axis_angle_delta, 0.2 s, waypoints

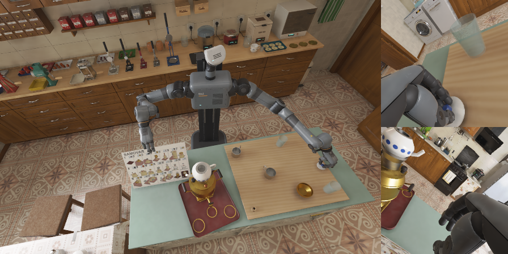R 504 -372 343, 18 3 -98, 97 17 18, 28, tips 17 25 123, 26 69 125, 6 69 124, -13 40 66. L 508 760 44, 0 0 -100, -74 -67 0, 10, tips 16 -30 124, 24 -55 125, 6 -58 124, -13 -40 67. Base. Camera 1034 -65 1238, -60 -7 -80, -1 100 -8

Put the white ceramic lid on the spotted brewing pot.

right position: 0.0 0.0 0.0; gripper: 2.8; thumb: 0.0 0.0 0.0; index: 0.0 -0.1 0.0; middle: 0.0 0.0 0.0; ring: 0.0 0.0 -0.1
left position: 0.0 0.0 0.1; gripper: 0.0; thumb: 0.1 -1.1 -0.2; index: 0.0 0.1 -0.1; middle: 0.0 0.5 -0.1; ring: 0.0 0.0 -0.3
base: 0.0 0.0 0.0
